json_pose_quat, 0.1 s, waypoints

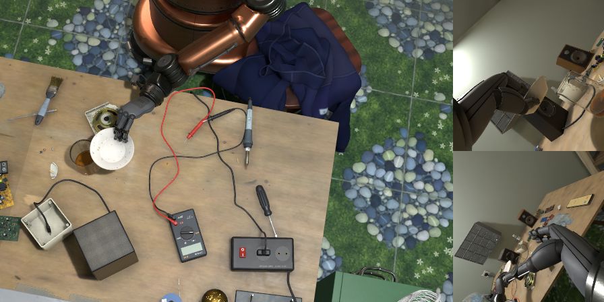R 424 -388 287, 71 69 14, 69 -66 -29, 81, tips 13 -10 103, 18 89 104, 3 90 105, -11 90 102. L 750 -87 128, 83 -22 -52, -42 38 -83, 0, tips 17 -33 104, 17 -44 106, 6 -43 105, -10 -43 101. Camera 1259 172 1775, -30 1 -95, -18 98 6
{"right": {"position": [0.424, -0.388, 0.287], "rotation": [0.386, -0.637, -0.152, -0.650], "gripper": 0.081, "thumb": [0.013, -0.010, 0.103], "index": [0.018, 0.089, 0.104], "middle": [0.003, 0.090, 0.105], "ring": [-0.011, 0.090, 0.102]}, "left": {"position": [0.750, -0.087, 0.128], "rotation": [0.347, -0.437, 0.753, -0.347], "gripper": 0.000, "thumb": [0.017, -0.033, 0.104], "index": [0.017, -0.044, 0.106], "middle": [0.006, -0.043, 0.105], "ring": [-0.010, -0.043, 0.101]}}

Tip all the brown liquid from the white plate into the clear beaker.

{"right": {"position": [0.424, -0.388, 0.288], "rotation": [0.386, -0.637, -0.151, -0.650]}, "left": {"position": [0.690, -0.038, 0.108], "rotation": [0.378, -0.512, 0.676, -0.372], "thumb": [0.018, -0.065, 0.085], "index": [0.016, -0.020, 0.094], "middle": [0.004, -0.033, 0.099], "ring": [-0.009, -0.040, 0.100]}}
